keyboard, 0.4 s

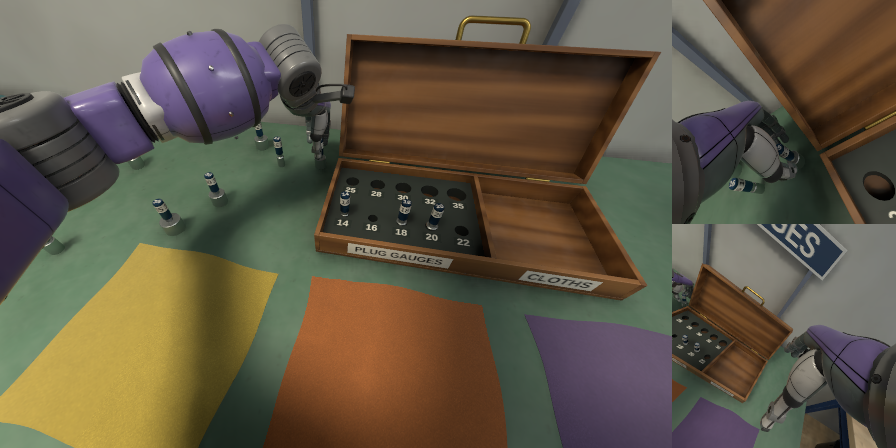R 390 -18 149, 0 100 0, 15 0 99, 96, tips 15 -12 123, 21 106 124, 4 106 125, -13 107 122. L -34 332 513, 0 100 0, -14 0 -99, 34, tips 15 -23 124, 21 -72 125, 4 -72 125, -13 -72 122. Base. Head 9 49. Camera 385, 0 75 66, 100 0 0

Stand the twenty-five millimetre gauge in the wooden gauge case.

L> x12 thumb 0 -4 0 index 0 4 0 middle 0 6 0 ring 0 6 0
